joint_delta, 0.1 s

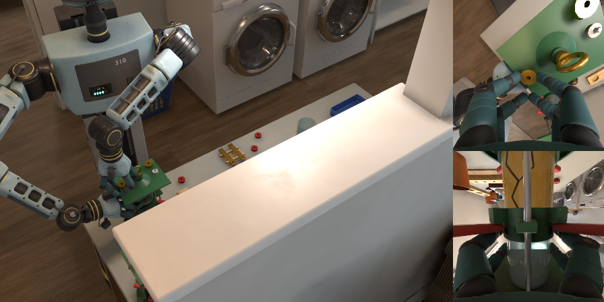R joints 80 49 -116 95 2 48 -33, 415 -36 155, -15 97 -21, -99 -15 0, 68, tips 19 -42 131, 19 43 131, -19 38 131, -19 -38 131. L joints 122 -9 -121 75 -47 70 130, 439 -93 241, 0 0 -100, 45 89 0, 20, tips 18 18 131, 19 -18 131, -19 -8 128, -19 7 128. Torso joints 712. Base. Camera 1429 -202 1343, -64 29 -71, 42 91 -2

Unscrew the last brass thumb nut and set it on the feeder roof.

R498500501498502503498485t499534494i503451482m503454482r503546483 L508497488499513494571485t500495499i500508498m500496501r500504501 B500500500
